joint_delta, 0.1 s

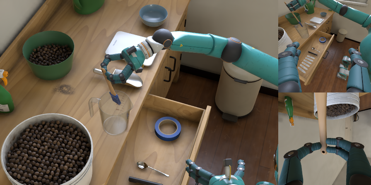R joints 122 44 -50 60 -89 41 78, 792 31 459, 62 73 -27, -76 65 -1, 10, tips 0 -16 130, 12 11 130, -12 11 130. L joints 34 88 61 119 -46 84 -98, 361 258 479, 38 -78 -50, -91 -42 -2, 126, tips 0 75 145, 12 -74 147, -12 -74 147. Torso joints 281. Camera 367 945 1540, 20 -62 -76, -94 -34 2

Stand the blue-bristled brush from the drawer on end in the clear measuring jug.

R454508492541482463511490t500514489i500491495m500492497
